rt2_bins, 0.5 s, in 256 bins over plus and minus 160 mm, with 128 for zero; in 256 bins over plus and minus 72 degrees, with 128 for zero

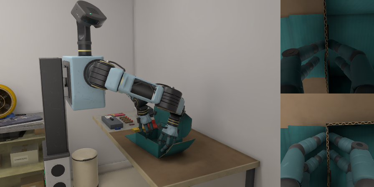R 417 -116 41, -36 -3 -93, -9 100 1, 0, tips 19 -6 131, 19 7 130, -19 8 131, -19 -6 130. L 435 118 48, 22 1 -98, 8 -100 0, 0, tips 19 6 130, 19 -8 126, -19 -23 131, -19 23 131. Base. Camera -161 -1110 541, 40 90 -17, 91 -41 -1

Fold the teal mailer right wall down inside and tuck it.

0 128 128 128 128 128 128 255 128 128 128 128 128 128 128 128 128 128 128 128 128 128 128 128 128 128 255 128 129 129 128 128 128 128 146 118 128 110 120 128 128 128
